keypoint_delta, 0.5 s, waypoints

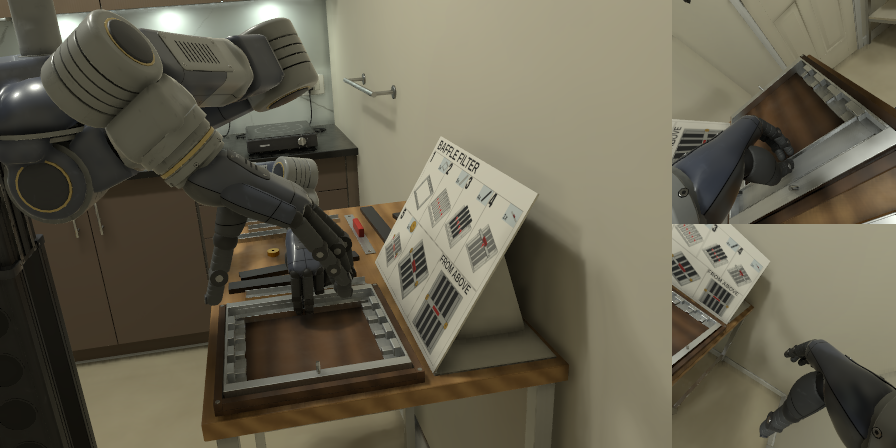R -73 233 490, 0 100 0, 99 0 17, 96, tips 15 -12 123, 21 106 124, 4 106 125, -13 107 122, -28 104 102. L -93 479 915, -1 100 2, -16 -3 99, 3, tips 15 -39 124, 24 -57 125, 7 -57 124, -11 -43 56, -22 -42 51. Base. Camera 1370, -2 34 94, 100 7 0

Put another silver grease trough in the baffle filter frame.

R500500500500500499500500499t500500500 L490456539500500505502500496t500504501i500500501m500500501r500502507l501502507 B500500500
